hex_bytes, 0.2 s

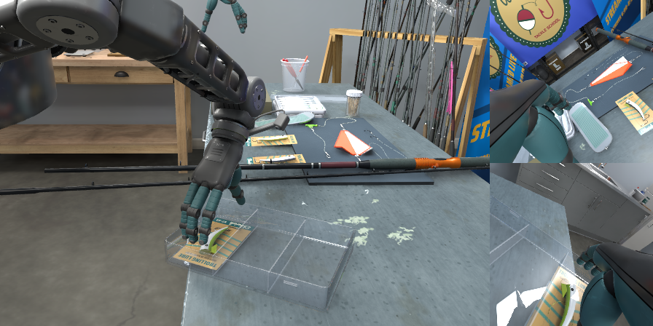R -34 362 642, 1 100 0, -42 0 -91, 96, tips 16 -28 115, 21 121 115, 4 121 116, -12 118 115. L -64 97 1339, 0 100 0, -100 0 -4, 96, tips 15 12 123, 21 -106 124, 4 -106 125, -13 -107 122. Base. Camera 410, 1 37 93, 100 -1 0

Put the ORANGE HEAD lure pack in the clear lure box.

7FB77E6367F87EB7530007E08198068007E980C7FF7EF80F800800800800800800800800800000800800800800800800800800800800800800800800800
